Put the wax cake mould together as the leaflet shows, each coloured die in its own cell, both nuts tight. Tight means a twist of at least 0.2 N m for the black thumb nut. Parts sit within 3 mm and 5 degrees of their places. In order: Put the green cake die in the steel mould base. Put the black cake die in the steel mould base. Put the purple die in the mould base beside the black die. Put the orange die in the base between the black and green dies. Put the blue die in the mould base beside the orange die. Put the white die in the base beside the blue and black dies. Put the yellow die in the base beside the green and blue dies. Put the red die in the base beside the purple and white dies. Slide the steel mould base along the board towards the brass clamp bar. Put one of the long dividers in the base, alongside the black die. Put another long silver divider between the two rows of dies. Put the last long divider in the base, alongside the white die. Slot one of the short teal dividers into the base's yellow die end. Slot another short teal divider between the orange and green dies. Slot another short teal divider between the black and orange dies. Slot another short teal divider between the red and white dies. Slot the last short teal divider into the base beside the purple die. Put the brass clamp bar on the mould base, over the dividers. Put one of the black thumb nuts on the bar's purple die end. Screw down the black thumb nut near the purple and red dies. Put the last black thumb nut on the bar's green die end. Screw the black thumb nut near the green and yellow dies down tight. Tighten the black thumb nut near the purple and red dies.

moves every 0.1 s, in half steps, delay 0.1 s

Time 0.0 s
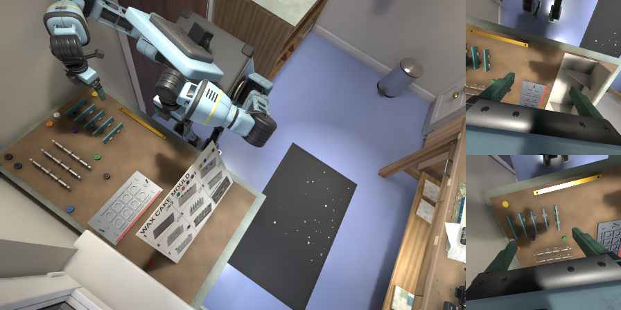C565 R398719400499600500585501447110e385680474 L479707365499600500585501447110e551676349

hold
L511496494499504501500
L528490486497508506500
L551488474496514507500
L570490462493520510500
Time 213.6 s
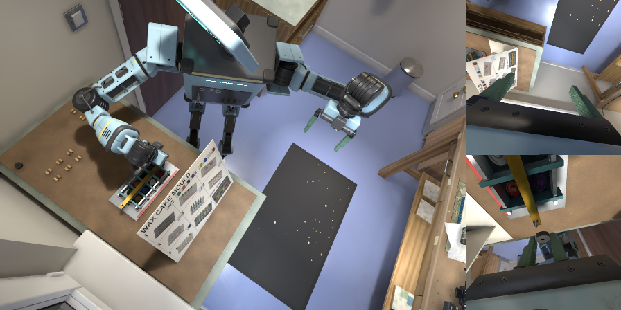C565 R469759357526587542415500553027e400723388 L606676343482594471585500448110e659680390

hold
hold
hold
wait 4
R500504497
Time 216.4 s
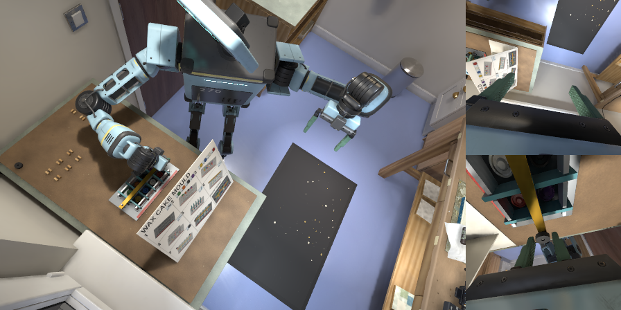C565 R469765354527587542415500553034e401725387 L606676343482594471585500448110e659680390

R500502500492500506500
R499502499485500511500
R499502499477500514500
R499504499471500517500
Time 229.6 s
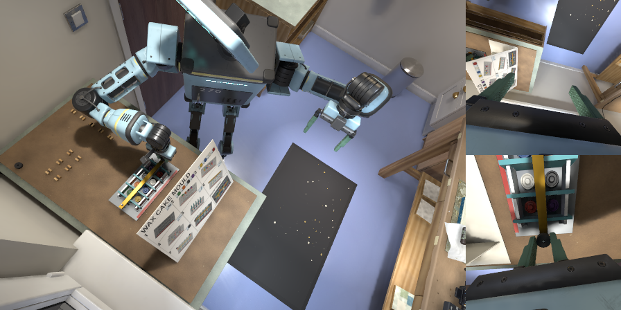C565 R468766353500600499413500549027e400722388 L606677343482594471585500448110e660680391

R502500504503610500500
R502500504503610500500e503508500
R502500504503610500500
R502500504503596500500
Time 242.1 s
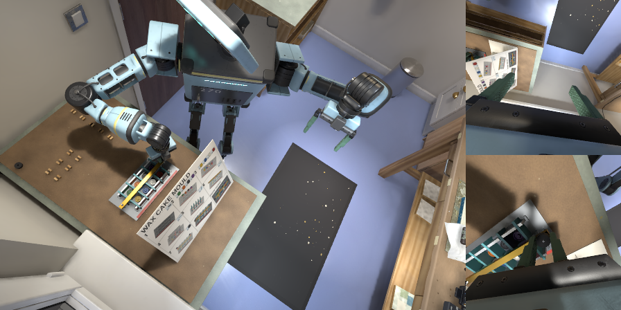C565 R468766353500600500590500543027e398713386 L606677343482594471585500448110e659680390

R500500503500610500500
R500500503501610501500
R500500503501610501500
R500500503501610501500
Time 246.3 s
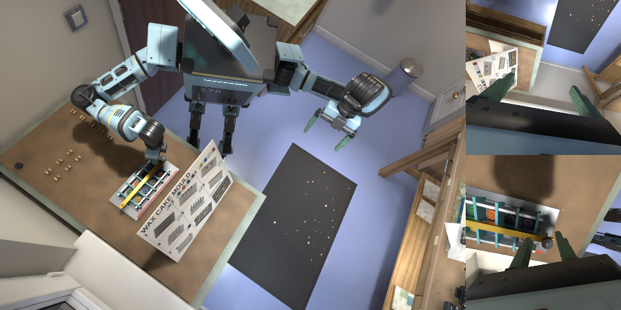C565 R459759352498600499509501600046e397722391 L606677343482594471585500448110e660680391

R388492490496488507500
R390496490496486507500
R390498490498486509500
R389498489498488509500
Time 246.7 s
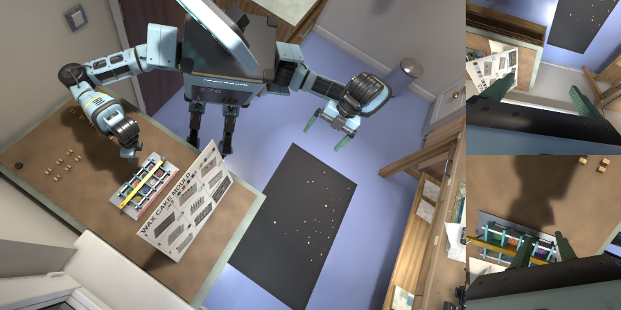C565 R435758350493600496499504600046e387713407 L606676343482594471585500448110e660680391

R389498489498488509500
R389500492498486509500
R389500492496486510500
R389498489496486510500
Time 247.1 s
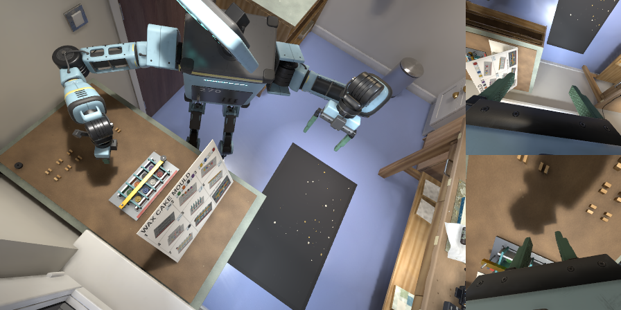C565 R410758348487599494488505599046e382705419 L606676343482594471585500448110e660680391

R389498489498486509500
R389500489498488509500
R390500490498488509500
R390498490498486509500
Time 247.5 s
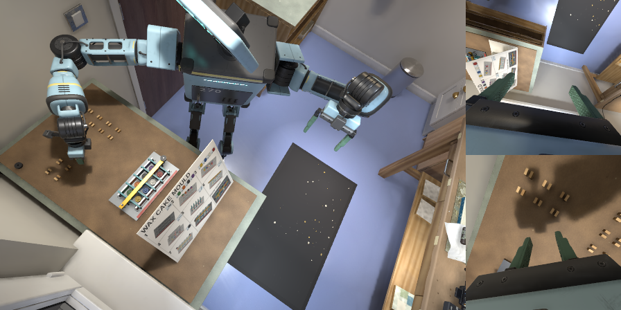C565 R386758346481598491478505598046e381699426 L606676343482594471585500448110e660680391

R390498490499486510500
R388500490499488510500
R389500489498488511500
R390502490498486511500
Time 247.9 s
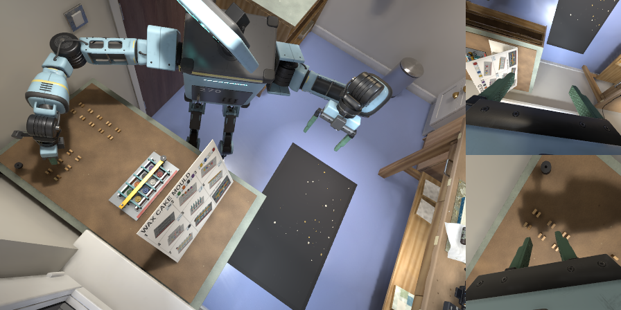C565 R361758344476596488469504595046e380698427 L606676343482594471585500448110e660680391

R392506489499486510500
R392514489499488510500
R395522488499488510500e508522461
R405538489499490510500
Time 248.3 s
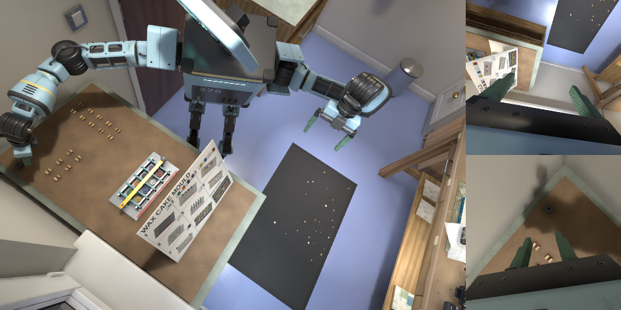C565 R337760342471594485459501591046e381702423 L606676343482594471585500448110e660680391

R422550488499492507500
R453556493500494506500
R480544495
R494526497
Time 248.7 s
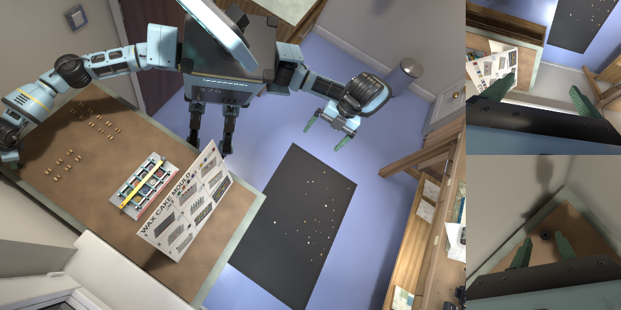C565 R322770340467593484454499589046e384708413 L606676343482594471585500448110e660680390

hold
hold
hold
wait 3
R497518500497502500500
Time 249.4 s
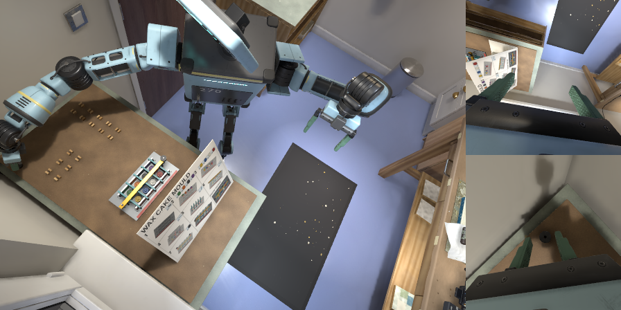C565 R322772340467593484454499589046e385710411 L606676343482594471585500448110e660680390

R494536500497504500500
R494540500
R499532499500502500500
R500516500
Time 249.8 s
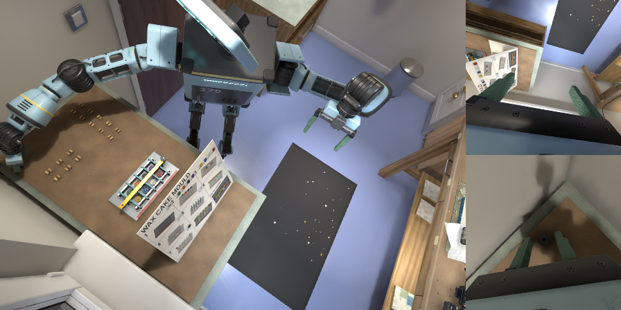C565 R321778340467593483456500590046e386712410 L606676343482594471585500448110e660680390

hold
R500500500
R500502500500500500469
hold
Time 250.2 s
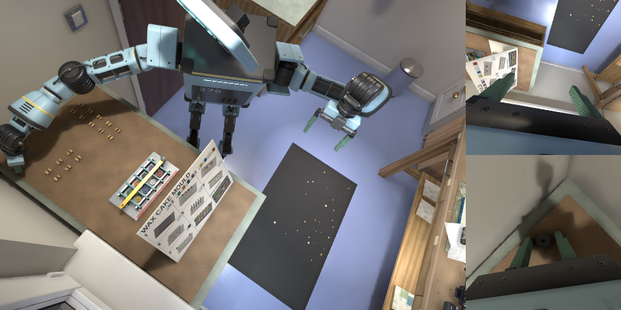C565 R321780340466593483456500590046e386713409 L606676343482594471585500448110e660680390

hold
hold
hold
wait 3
R503474500
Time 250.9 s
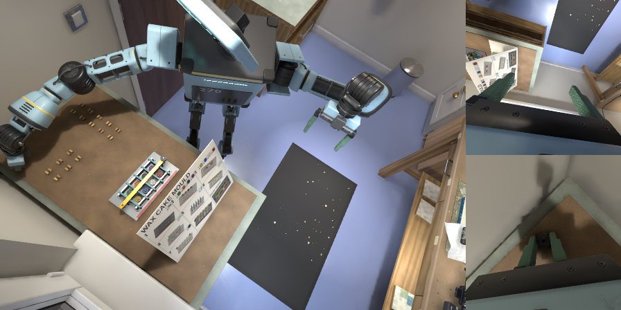C565 R321780340466593483456500590026e386713409 L606676343482594471585500448110e660680390

R508448497
R525430493
R546424485
R565434478
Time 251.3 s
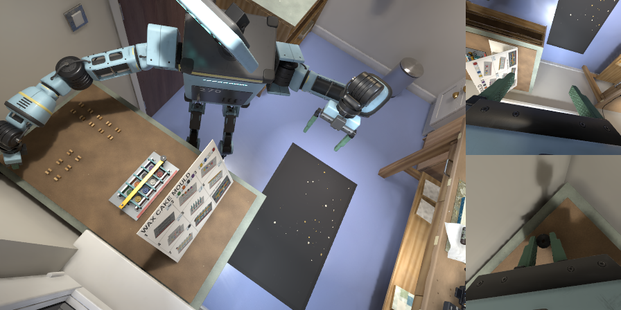C565 R324771339466593483456500590026e384709413 L606676343482594471585500448110e660680390

R581450473
R592468470501498499500
R596480468
R597492467
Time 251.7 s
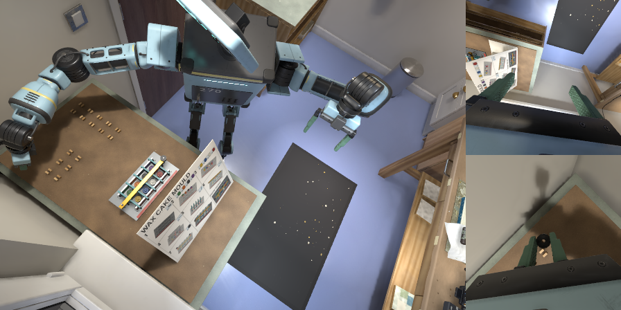C565 R341759334466592483456500590026e382705417 L606676343482594471585500448110e659680390

R599496468
R599500468
R597500467
R599502465
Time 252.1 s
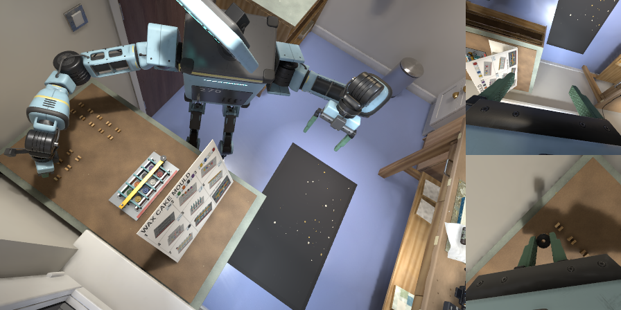C565 R362758327466593483456500590026e384707414 L606676343482594471585500448110e659680390

R599502468501498499500
R599502468
R597500467e524516449
R597500467
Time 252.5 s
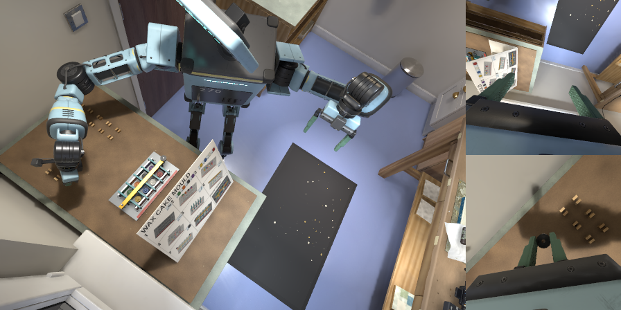C565 R384758319467593483455501589026e387712405 L606676343482594471585500448110e659680390

R599500468
R599502468
R597500467501498501500
R597502467
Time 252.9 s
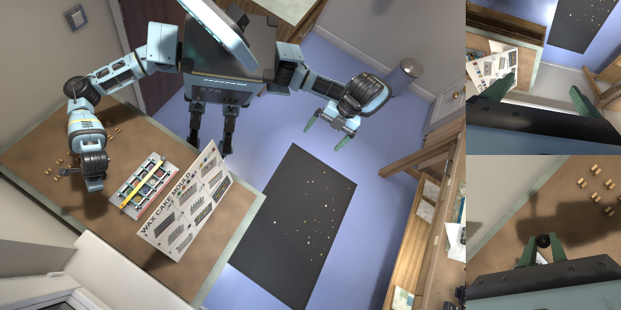C565 R406758312467593483455501589026e394716393 L606677343482594471585500448110e660680391

R597504467
R595504470
R586504473
R565506478
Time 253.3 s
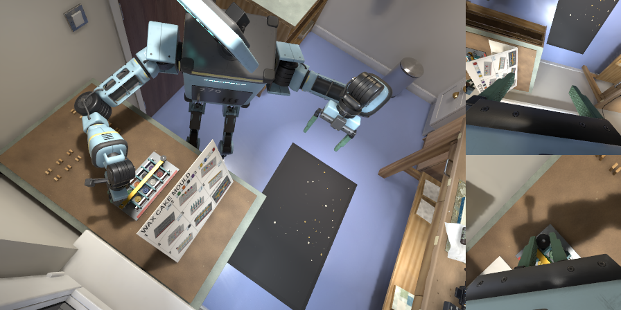C565 R427758305466593483454500589026e406720380 L606676343482594471585500448110e660680391

R543508485
R519506493
R504502498
hold
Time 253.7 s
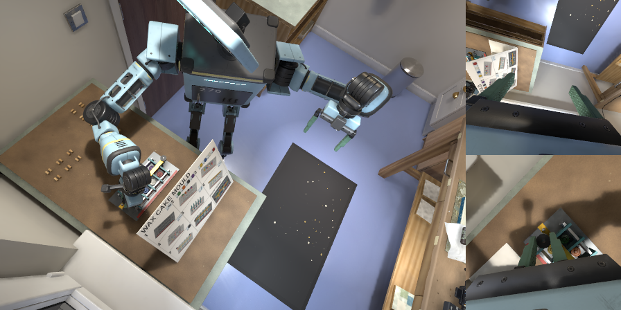C565 R437760302466593483454500589026e412721374 L606676343482594471585500448110e660680391

hold
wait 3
R497500500
R494502497
R491504495
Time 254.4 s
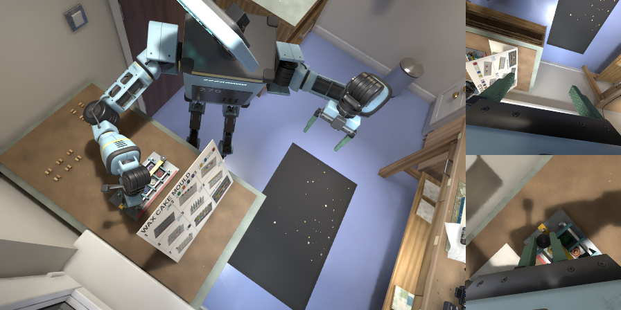C565 R437760302467593483454500589026e412721374 L606676343482594471585500448110e660680391

R490504496
R490504496
R490504496
R490502496
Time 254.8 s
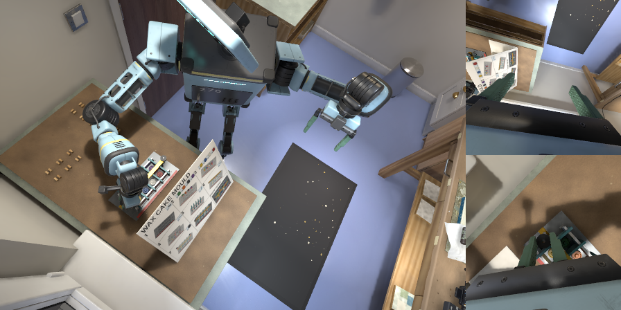C565 R435761301467593483454500589026e412721375 L606676343482594471585500448110e660680391

R490502496
R490502496
R493504496
R497506497
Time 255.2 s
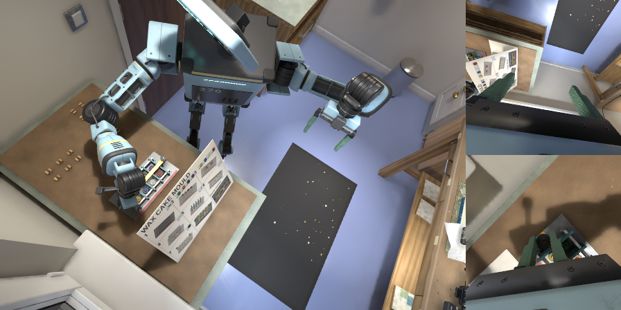C565 R433761300467593483454500589026e411721375 L606676343482594471585500448110e660680391

R499508499
R500510500
R500512500
R500512500
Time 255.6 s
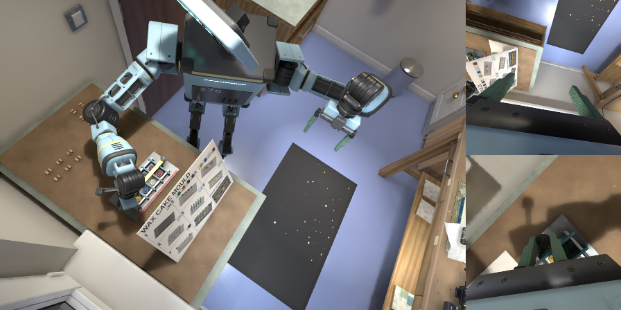C565 R433763300467593483454500589026e411722375 L606676343482594471585500448110e660680391

R500510500
R500510500
hold
hold
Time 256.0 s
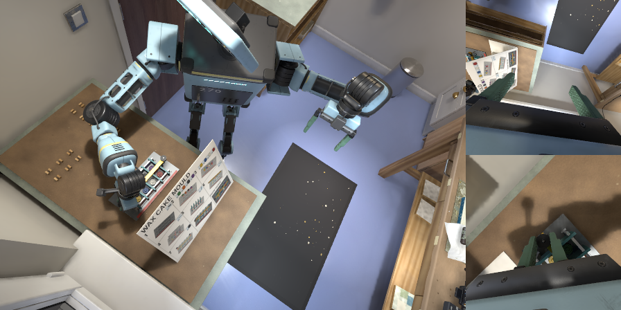C565 R433765300467593483454500589026e412723375 L606676343482594471585500448110e660680391

hold
R500502500500500500510
R500502500500500500508
hold
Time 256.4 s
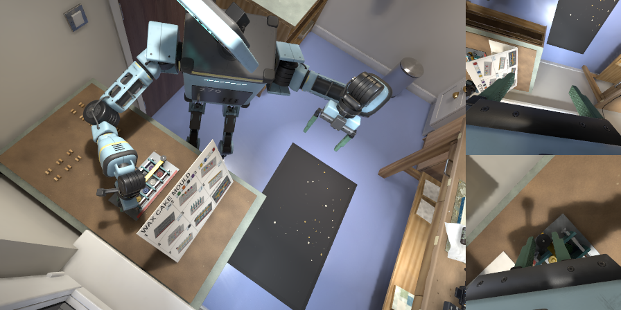C565 R433765300467593483454500589036e412723375 L606676343482594471585500448110e660680391

hold
R500500500501500496500
R500500500505500488500
R501500501510500480500
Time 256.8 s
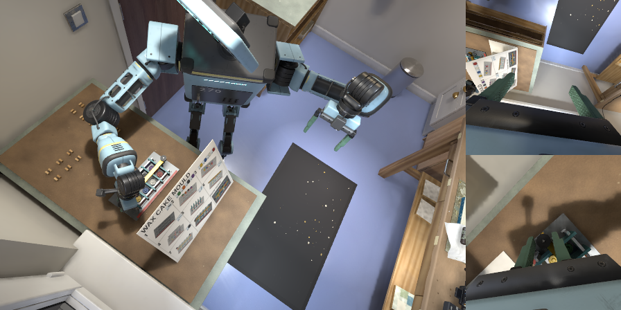C565 R433766300469594484454500589034e412723375 L606676343482594471585500448110e660680391

R503500500514500472500
R503502500514500470500
R504502501514500470500
R504500501511500475500
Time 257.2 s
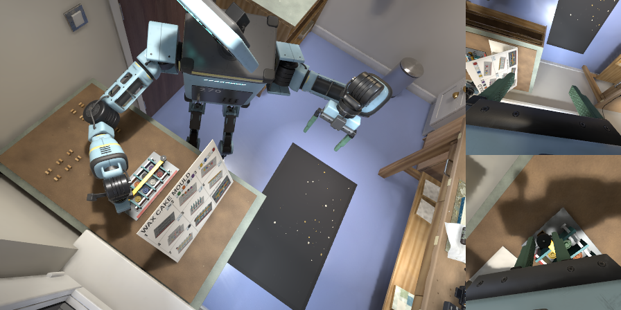C565 R433766300488599494454500589034e412722375 L606676343482594471585500448110e660680391

R503498500509498481500
R501500501507476490500
R500500500503438497500
R500500500500410500500
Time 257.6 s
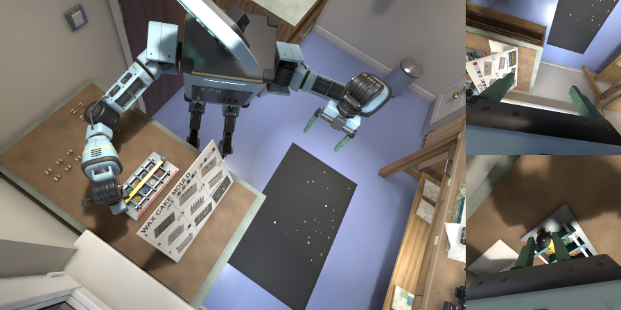C565 R434766300500600500442500582034e413722374 L606676343482594471585500448110e660680391

R500500500497400500500
R500500500499398499500
R499500499500400500500
R500500500499400501500
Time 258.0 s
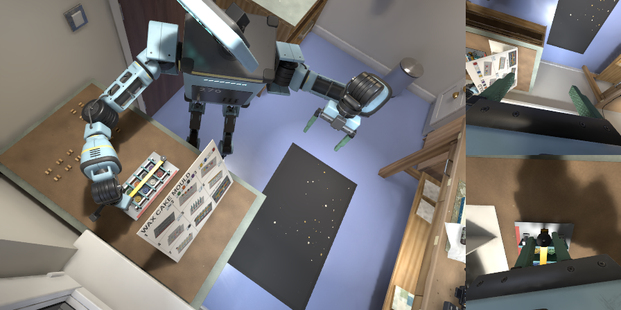C565 R433766300500600500402500521034e412719374 L606676343482594471585500448110e660680391

R500500500497398500500
R500500500499398499500
R500500500500400500500
R500500500500400500500
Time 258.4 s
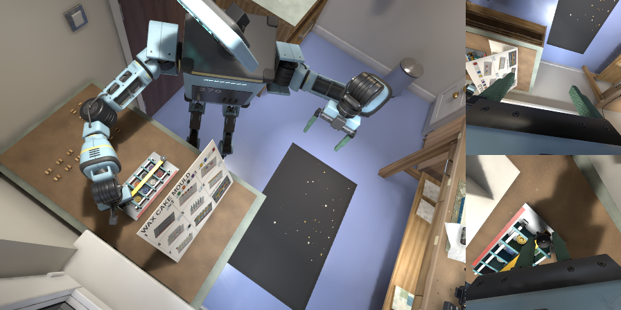C565 R434766300500600500415500447034e411717374 L606676343482594471585500448110e660680391

R500500500499400499500
R500500500499400499500
R500500500497398500500
R500500500497398500500
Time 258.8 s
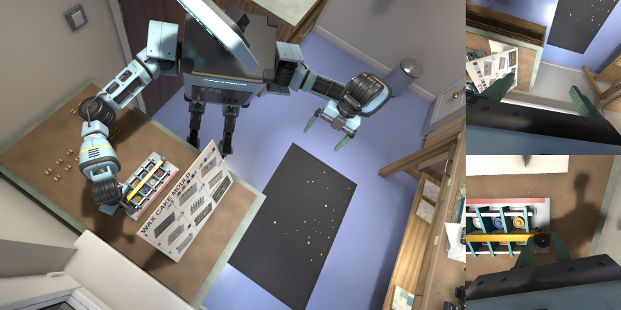C565 R433766300500600500474500403034e410716374 L606676343482594471585500448110e660680391

R500500500500400500500
R500500500500400500500
R500500500499400499500
R499500501499400499500
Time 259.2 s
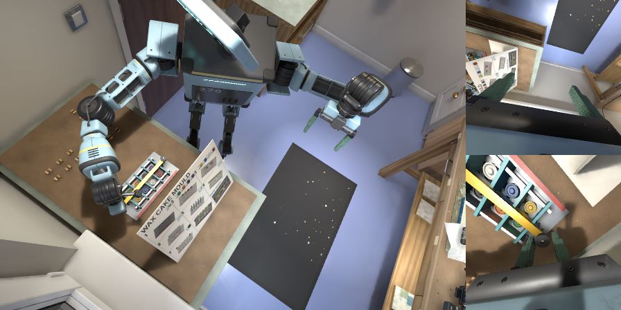C565 R434766300500600500548500412034e410714374 L606676343482594471585500448110e660680391

R500500500499400501500
R500500500499398501500
R500500500500398500500
R500498500500422500500
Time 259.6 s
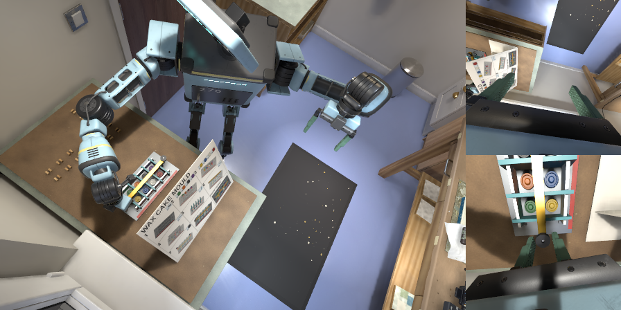C565 R433766300500600500595500470034e409713374 L606676343482594471585500448110e660680391

R500500500500462500500
hold
hold
R501500499500502500481
